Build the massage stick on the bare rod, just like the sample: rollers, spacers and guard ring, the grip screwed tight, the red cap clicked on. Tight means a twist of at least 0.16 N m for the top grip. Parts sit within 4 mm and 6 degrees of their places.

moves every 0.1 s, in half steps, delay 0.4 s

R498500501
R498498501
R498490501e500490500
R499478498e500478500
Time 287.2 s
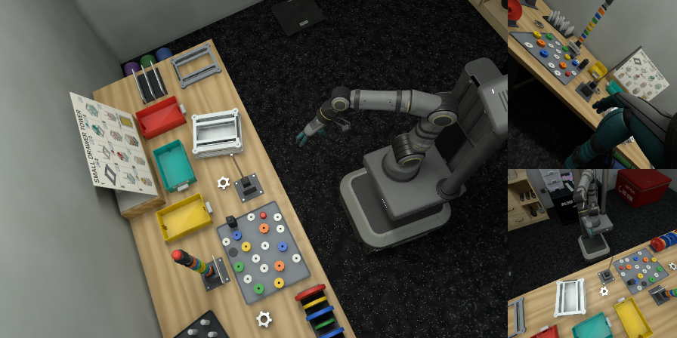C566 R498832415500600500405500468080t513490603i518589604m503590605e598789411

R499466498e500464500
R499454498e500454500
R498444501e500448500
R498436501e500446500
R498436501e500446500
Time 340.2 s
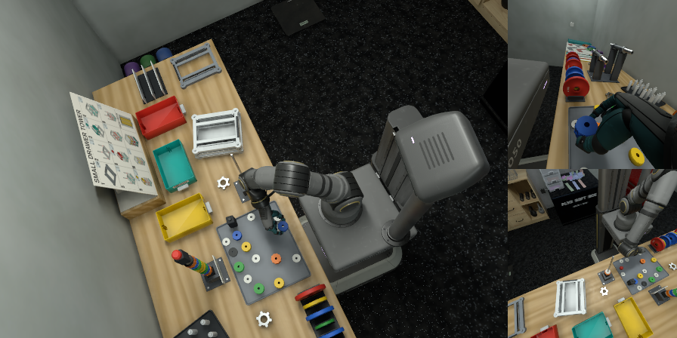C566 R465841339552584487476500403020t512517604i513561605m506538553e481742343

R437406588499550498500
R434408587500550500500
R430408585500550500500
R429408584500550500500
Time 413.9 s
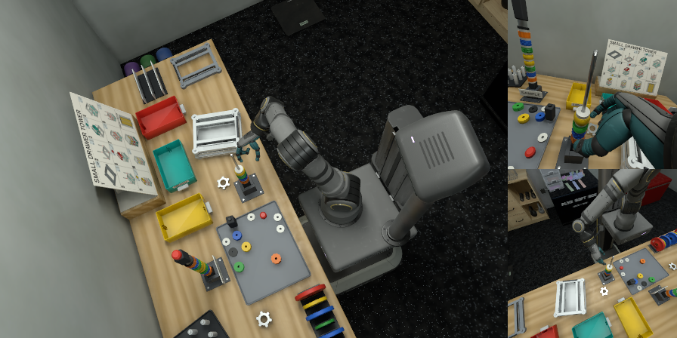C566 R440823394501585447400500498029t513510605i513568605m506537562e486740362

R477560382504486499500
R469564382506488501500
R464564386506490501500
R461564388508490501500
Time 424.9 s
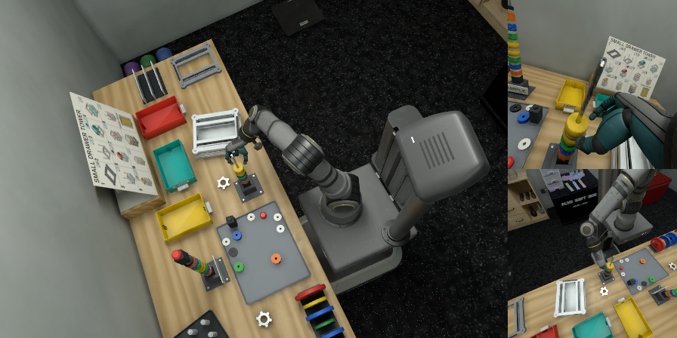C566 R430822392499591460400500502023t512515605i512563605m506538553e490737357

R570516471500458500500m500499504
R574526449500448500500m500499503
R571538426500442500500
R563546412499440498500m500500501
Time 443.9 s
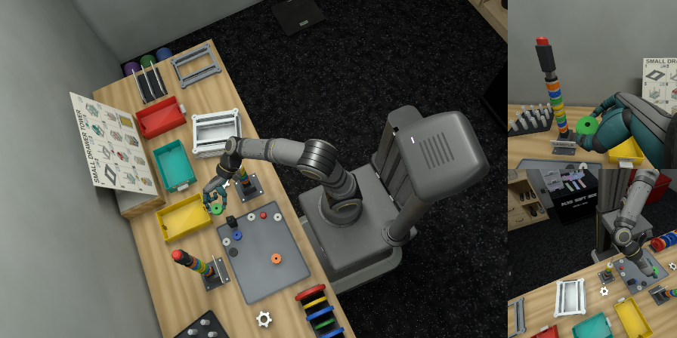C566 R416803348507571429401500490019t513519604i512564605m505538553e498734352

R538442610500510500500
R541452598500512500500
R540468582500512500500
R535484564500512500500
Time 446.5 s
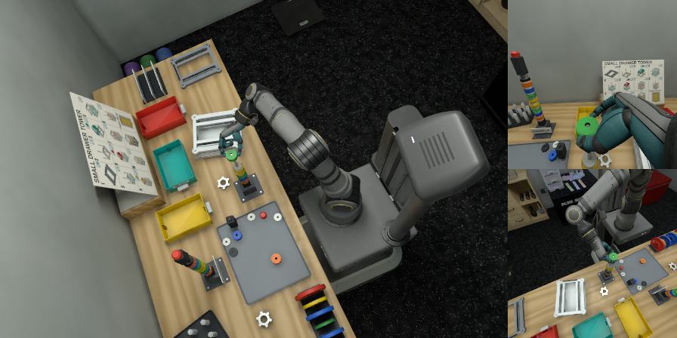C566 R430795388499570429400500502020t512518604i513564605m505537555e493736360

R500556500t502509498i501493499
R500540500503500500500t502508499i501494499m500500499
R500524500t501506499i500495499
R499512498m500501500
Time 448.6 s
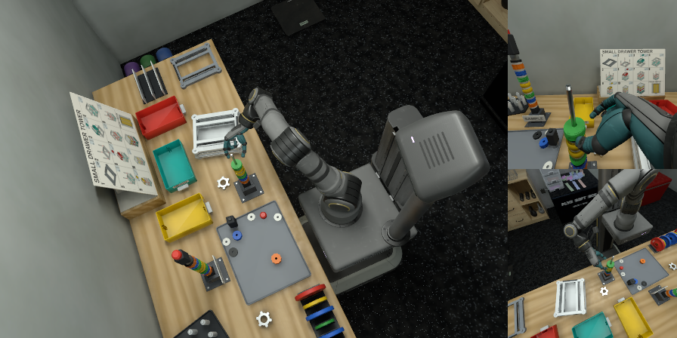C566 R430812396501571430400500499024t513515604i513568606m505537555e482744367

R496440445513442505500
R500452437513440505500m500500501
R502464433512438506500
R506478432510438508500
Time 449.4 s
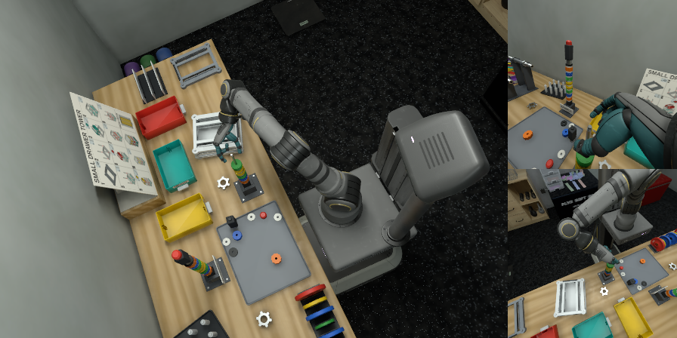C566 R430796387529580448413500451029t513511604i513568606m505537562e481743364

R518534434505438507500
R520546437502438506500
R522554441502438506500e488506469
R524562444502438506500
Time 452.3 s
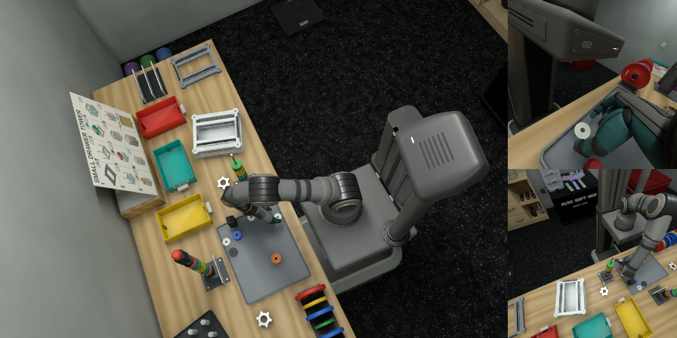C566 R457871355532591526562500422028t513511604i513568606m505537562e461764344

R500512500
hold
hold
hold
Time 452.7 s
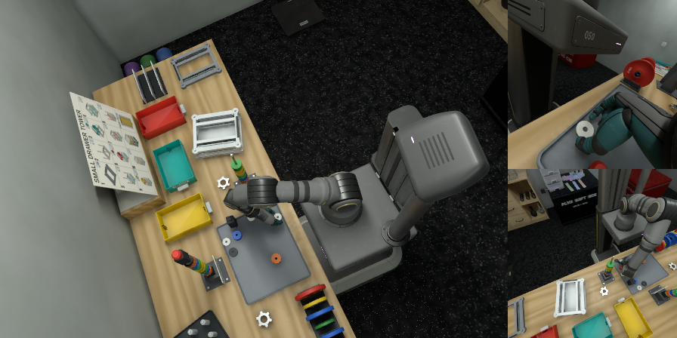C566 R458875354532591526562500422022t513516604i513564605m505536562e459767343

Rt500505500i500496500
hold
Ri500496500
Rt499504500i500496500
Rt499504500i500495500
hold
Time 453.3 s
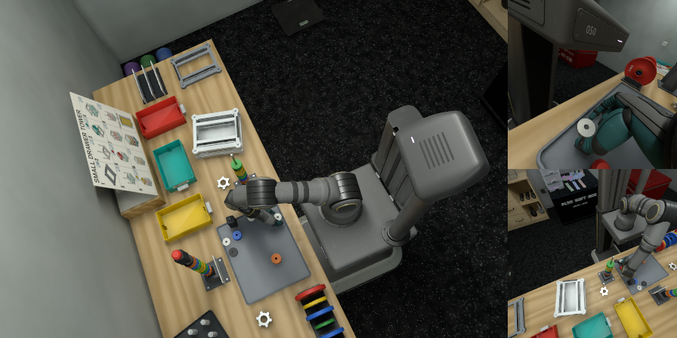C566 R458877354532591526562500422023t513515604i513564605m505537562e458768343

Rt499504500i500495500
hold
Rt500508498i501493498m500500497
hold
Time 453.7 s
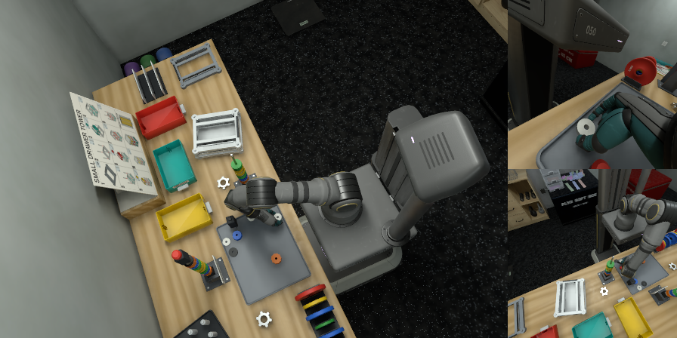C566 R458877354532591526562500422017t513518604i513560605m505537562e458768343

Rt500508498i501493498
Ri500494499m500500497
Rt500508499
Rm500500497
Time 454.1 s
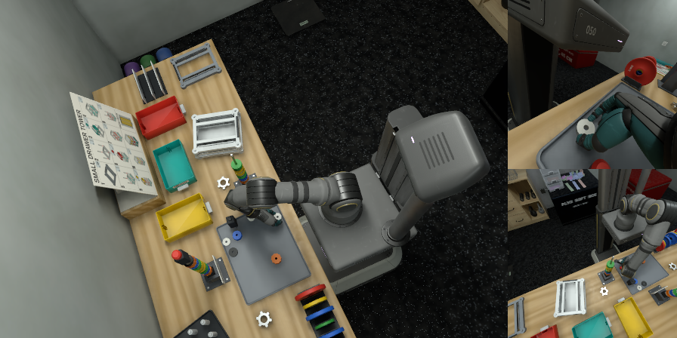C566 R458877354532591526562500422015t513519604i513557605m505537561e458768343

hold
Rm500500497
R500498500
R500486500
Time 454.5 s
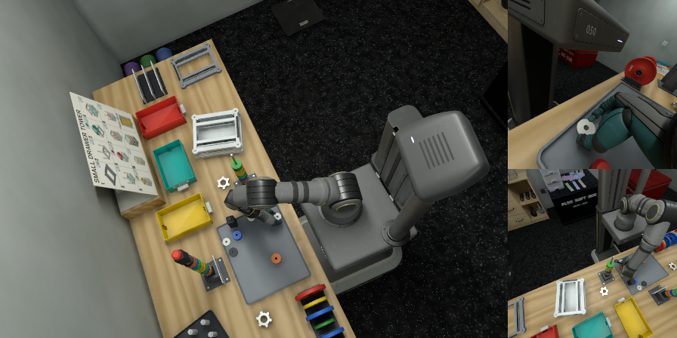C566 R458877354532591526562500422015t513519604i513557605m505537557e458768343

R503468500t500507499i501495499m500501500
R508442497500504500500t500505499i501497499m500500501
R517418493500512500500m500500502
R534400486500524500500
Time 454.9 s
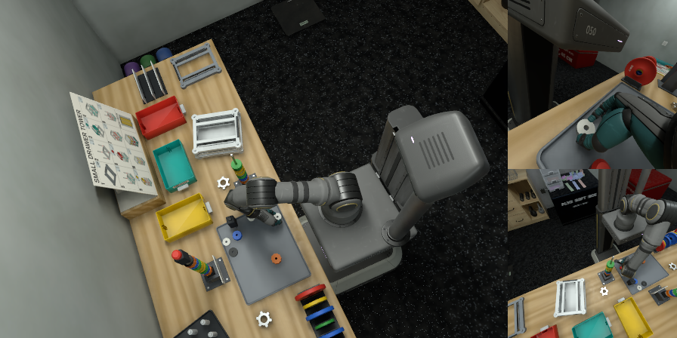C566 R458877354532591526562500422014t513520605i512557605m505537554e458767343

R548390481499536498500t500504499
R556388483499548498500e592406516
R554390490499556498500t500505499i501494499
R540396501499562498500t500506499
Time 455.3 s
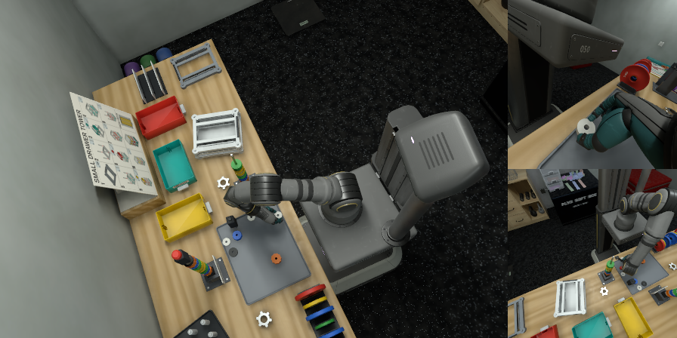C566 R460867354532591525559501419014t513520604i513558605m505537556e462761343

R525402514499564498500t500507499i501493499m500500499
R505410528499564498500
R487414538499562498500
R470416548499562498500m500500499
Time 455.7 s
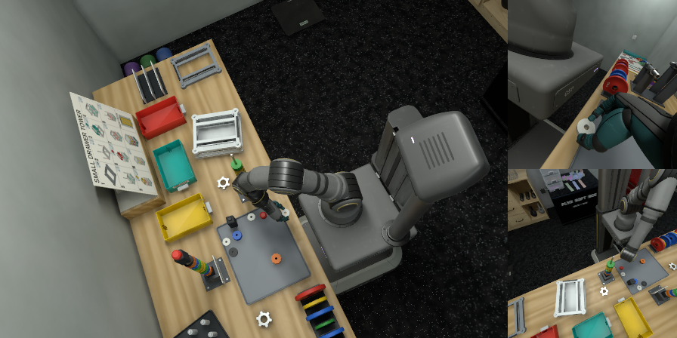C566 R468850351537592516539501408014t513520604i513558605m505537556e477744346

R454418556500562497500
R442420564500562497500
R433422568499562498500
R427422570500562500500
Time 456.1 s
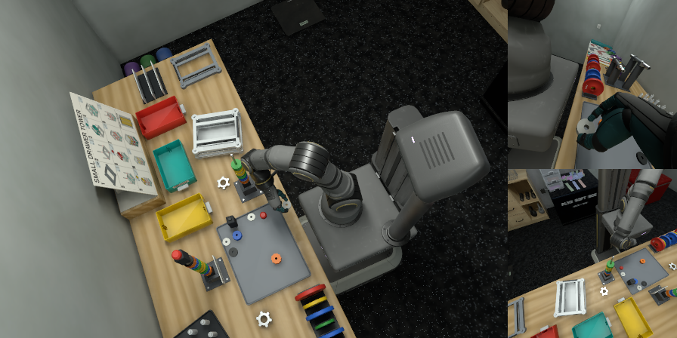C566 R470834354540592501503500400014t513521605i513558605m505537555e493735352

R423422568500564500500
R422424566500564500500
R422424564500564500500
R426426561500562500500
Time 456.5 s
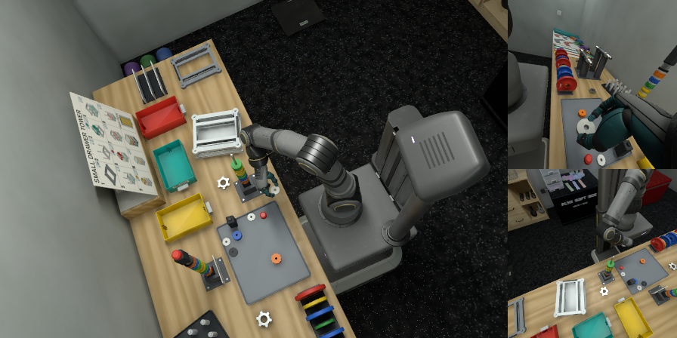C566 R460819365538591485462500407014t513521605i513558605m505537555e499734355

R430428556500562500500
R435430550500562500500
R440432544501562502500
R449434535501562502500
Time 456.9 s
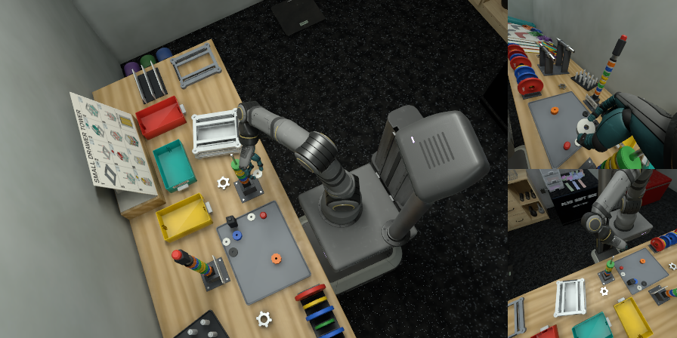C566 R449807375531591473434500424014t513521605i513558605m505537555e498734357

R456440528501562502500
R466448521498558501500
R473460514498552501500t501507499i500493499
R481476508500542500500t502506499i500494499
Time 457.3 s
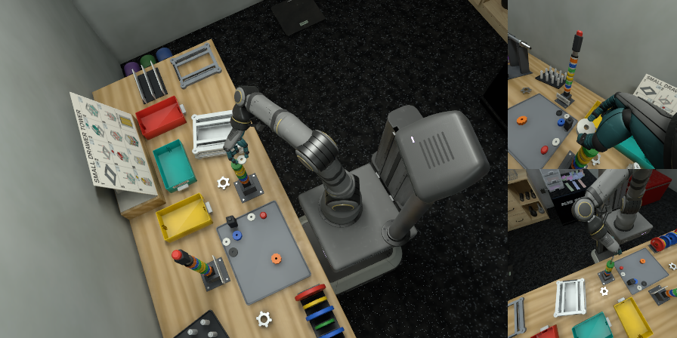C566 R438795384520591464412501453014t513521605i513558605m505537555e499734358

R488492504501532502500t502504499i500496499m500500501
R493512500501522502500t501504499
R496528501501514502500t500504499m500500502
R497534500
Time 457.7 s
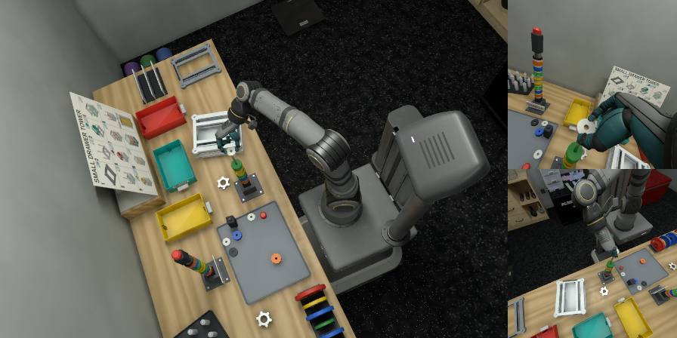C566 R430785388505591459401500489014t513521605i513558605m505537555e506732357

R497530500
hold
hold
R500502500
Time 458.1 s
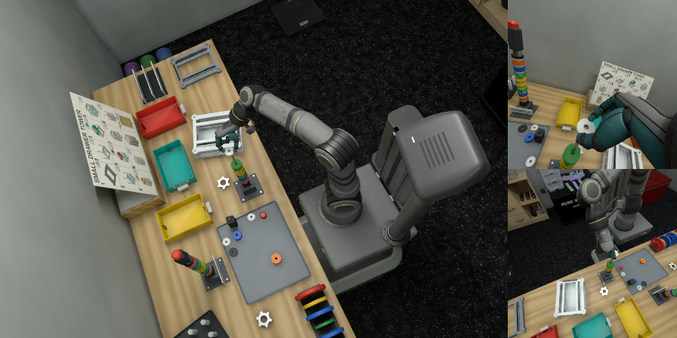C566 R429788388499591459400500501014t514520605i513558605m505537556e511731357

hold
hold
hold
hold
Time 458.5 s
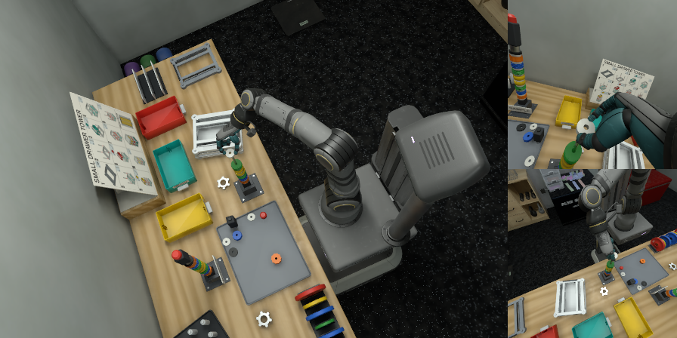C566 R429791388499591459400500502014t514520605i513558605m505537557e510731357

R500502500t499505499
R500506500
R500510500
R498512501
R497514500
R499518498
R499522498
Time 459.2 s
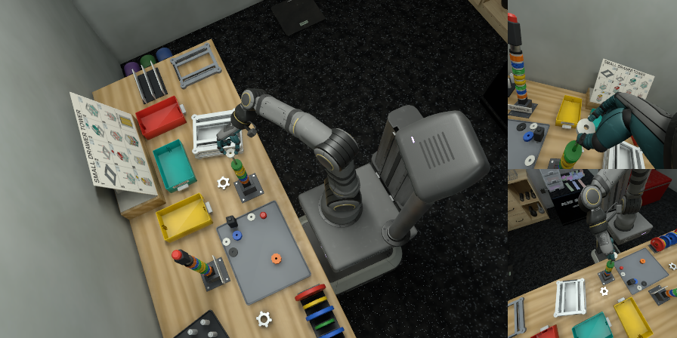C566 R429791388499591460400500502014t513520604i513558605m505537557e510731357

R500530500
R498538501
R498546501
R498552501
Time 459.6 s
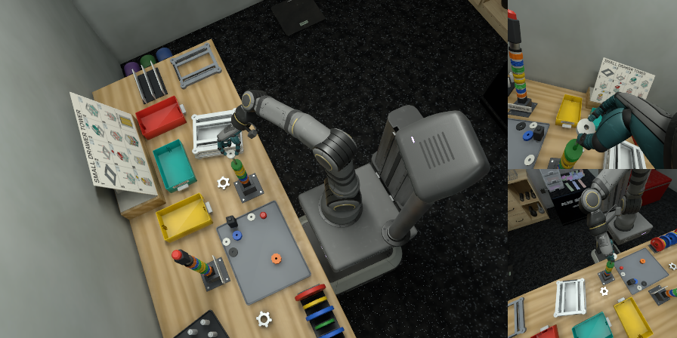C566 R429793388499591459400500502014t513520604i513558605m505537557e510732357

R499554498
R499556498
R499548498
R500538500
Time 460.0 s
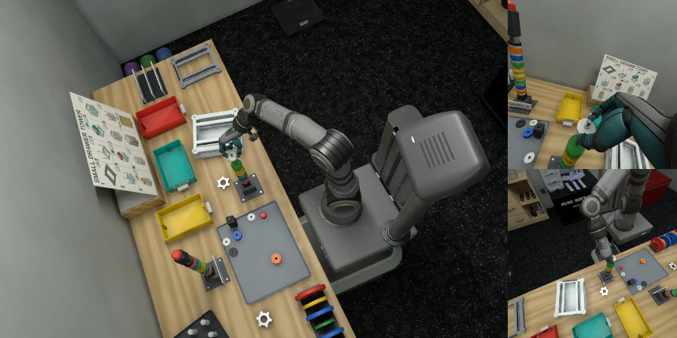C566 R429799388499591459400500502014t513520604i513558605m505537557e507732357

R498526501
R500518500
hold
hold
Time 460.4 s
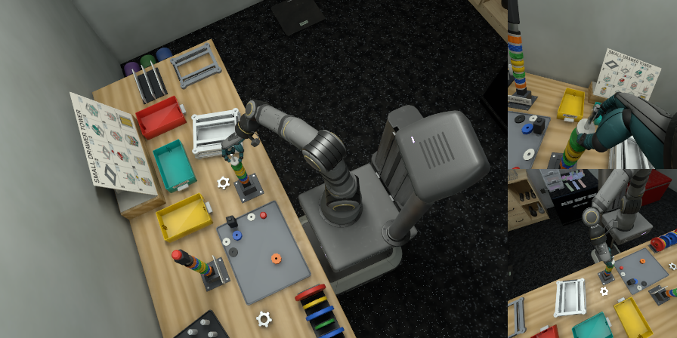C566 R429809388499591459400500502014t513520604i513558605m505537557e502733357

hold
hold
Rt500502500i500498500
R497498502t500501500i500499500
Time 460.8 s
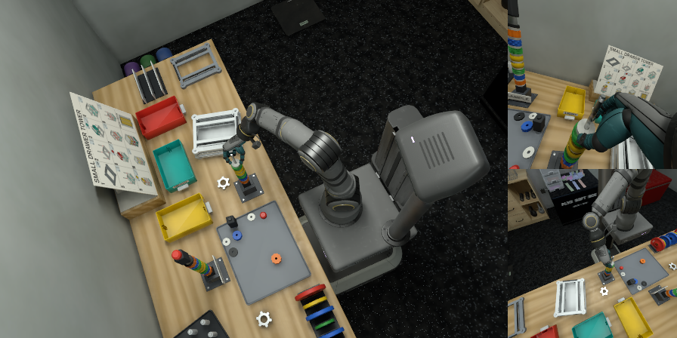C566 R429812388499591459400500502014t513520604i513558605m505537557e500733357

R499496516t500499500i500501500
R499492530t500498500i500502500
R496488544500498500500t500497500i500502500
R494484551500494500500t500496500i500504500e452518509
R488484542499486498500t500492500i500508500m500500503e446522510
R482484527500478500500m500500504
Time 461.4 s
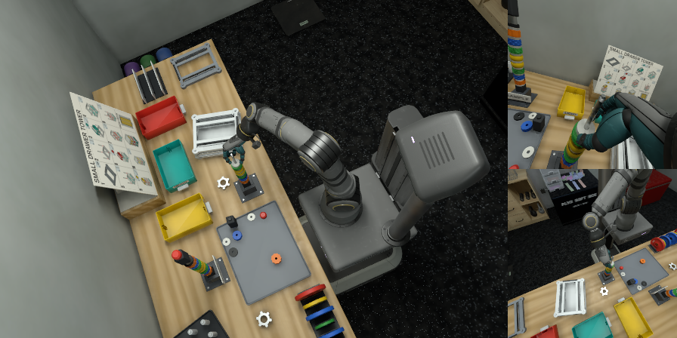C566 R429812389499591459400500502016t513520605i512559605m505537557e500734357

R476486504500468500500m500500504
R470488485500458500500m500500503
R463492467500450500500i500501500
R461496454500444500500
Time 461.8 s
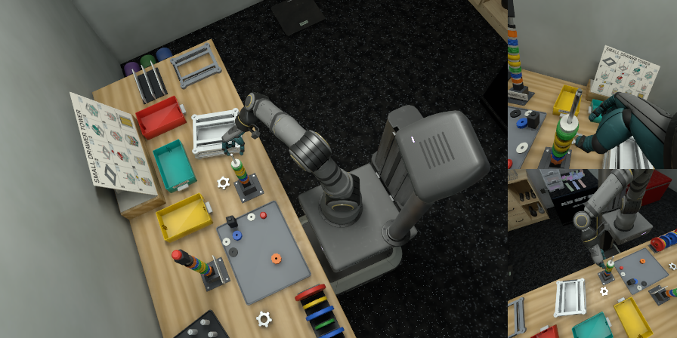C566 R429810397500591459400500499022t513515605i512564605m505537557e493736359

R461500444500440500500
R462504439500438500500
R465508436500438500500
R468514432500438500500
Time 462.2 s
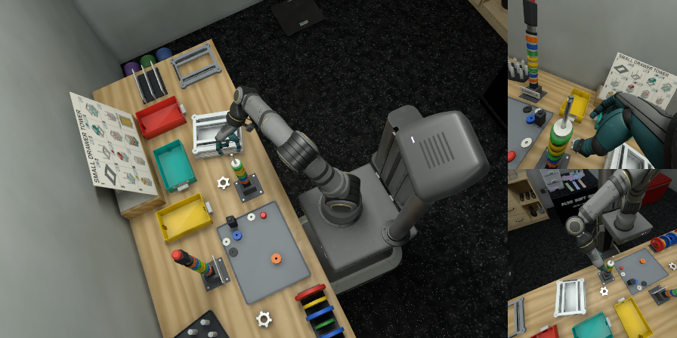C566 R425807396510591461403500477029t513511605i512568605m505537562e485740361

R471518430501438502500
R473522429500438503500
R476528427498440501500
R479532427500440500500
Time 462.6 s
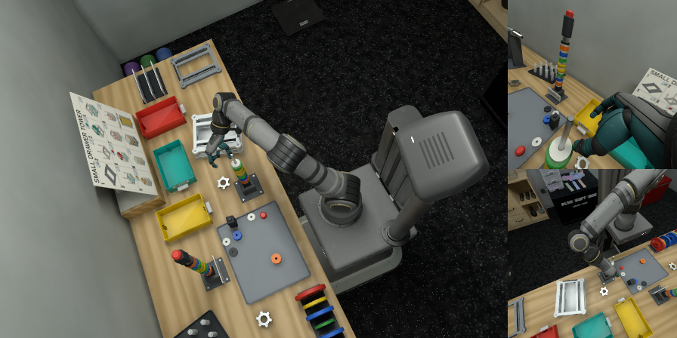C566 R418808386523592467417501444029t513510605i512568605m505537562e477745362

R480536426501440502500
R483540427501438502500e459544473
R487546426500438503500e461546469
R490550426498438501500
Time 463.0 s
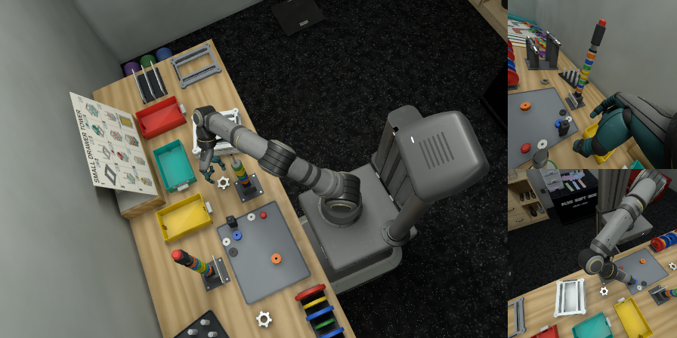C566 R414812375532592478443500418029t513510605i512568605m505537562e471751361

R493554427500438503500
R495558430500438503500
R496562432500438503500
R499566432500440500500
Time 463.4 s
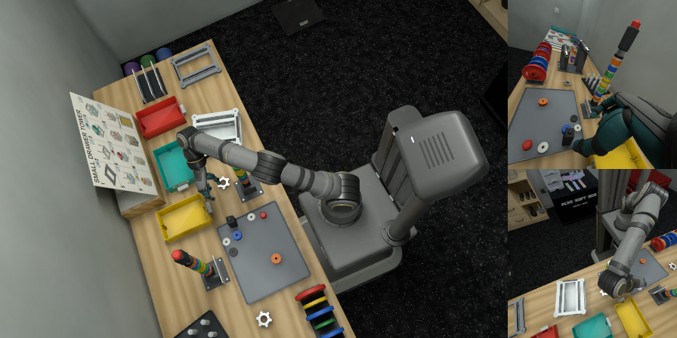C566 R411818363538592491476500403029t513510605i512568605m505537562e464759357

R502568436500440500500
R507572439500438500500
R508576445500438500500
R514580454502440499500
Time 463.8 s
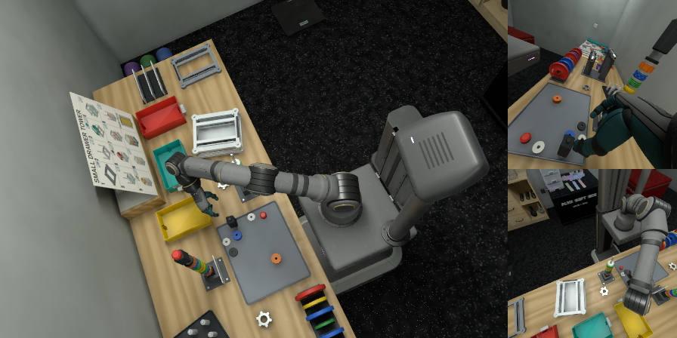C566 R410828351537593505513500401029t513510605i512568605m505537562e458767352

R519582465502442499500
R528584478503444498500
R533588492503452498500
R533592502503462498500
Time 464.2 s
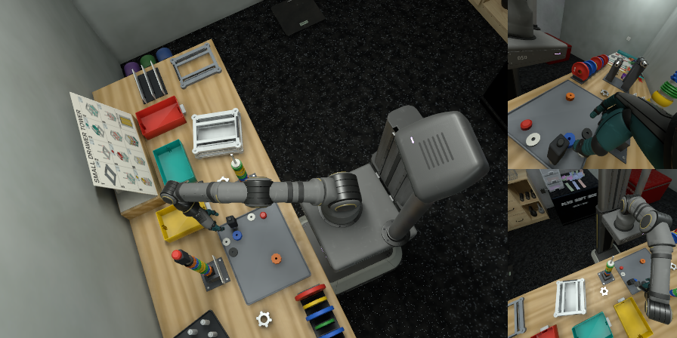C566 R410839343534593516543500410029t513510605i512568605m505537562e454778346

R526586506502474499500e499538474
R516576506
R507556503500494500500
R501538502
